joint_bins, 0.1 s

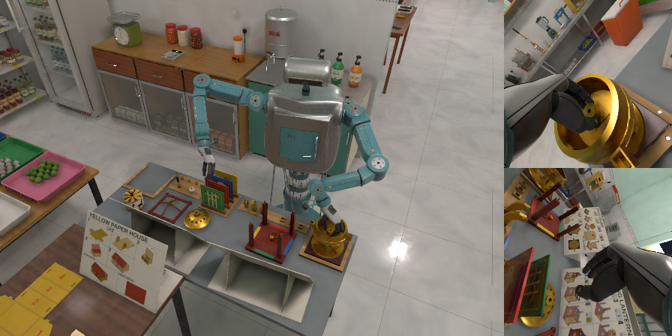R joints 42 102 -55 124 85 -16 -24, 432 -394 247, 38 -13 -92, 68 71 18, 28, tips 15 25 124, 20 68 125, 4 68 125. L joints 77 31 -92 96 45 -106 134, 506 226 128, 0 0 -100, -36 -93 0, 26, tips 16 -27 124, 21 -68 125, 4 -68 125. Torso joints 315. Base. Camera 1635 196 1404, -73 -22 -64, -28 96 -1

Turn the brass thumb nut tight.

128 128 128 128 128 128 128 74 128 128 128 128 128 128 128 128 128 133 141 118 144 116 153 100 22 128 126 127 128 130 127 128 129 127 128 128 128 128
